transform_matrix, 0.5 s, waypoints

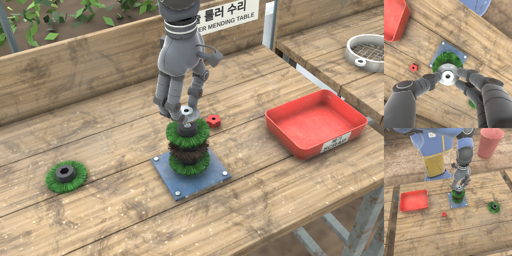R 767 -88 201, 1 0 -100, -20 98 0, 32, tips 0 -26 177, 15 28 178, -15 27 179. Base. Camera 245 347 746, 56 -49 -67, -68 -73 -4
matrix: -0.979 -0.203 0.006 0.767 -0.203 0.979 -0.001 -0.088 -0.006 -0.002 -1.000 0.201; gripper: 0.032; thumb: 0.000 -0.026 0.177; index: 0.015 0.028 0.178; middle: -0.015 0.027 0.179
base: 0.000 0.000 0.000

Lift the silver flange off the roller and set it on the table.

matrix: -0.977 -0.211 0.011 0.715 -0.211 0.977 0.001 -0.044 -0.011 -0.001 -1.000 0.230; gripper: 0.017; thumb: 0.000 -0.012 0.172; index: 0.015 0.020 0.175; middle: -0.015 0.013 0.175
